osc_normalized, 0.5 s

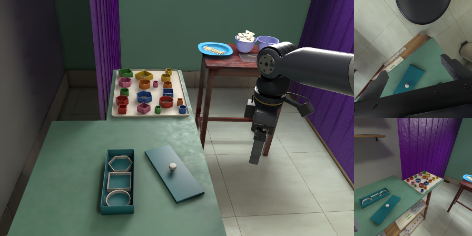R 339 -212 281, 0 0 -100, 0 100 0, 110. Base. Camera 376 432 754, 22 -80 -56, -95 -30 6

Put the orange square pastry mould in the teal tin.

[0.000, -0.006, -0.001, 0.000, 0.000, 0.000, -1.00, -0.128, -0.669, 0.411]
